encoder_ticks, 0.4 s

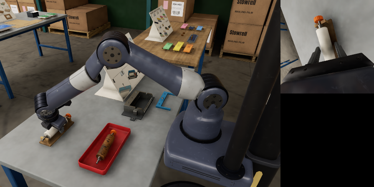R joints -23 68 55 -33 52 -45, 672 159 36, 30 -34 -89, -95 -2 -31, 50. Torso joints 589. Base. Camera 47 678 684, 32 -78 -54, -92 -38 1
1783,2826,2675,1672,2643,1536,50,589,0,0,2048

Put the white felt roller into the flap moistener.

1783,2828,2670,1673,2646,1534,12,589,0,0,2048
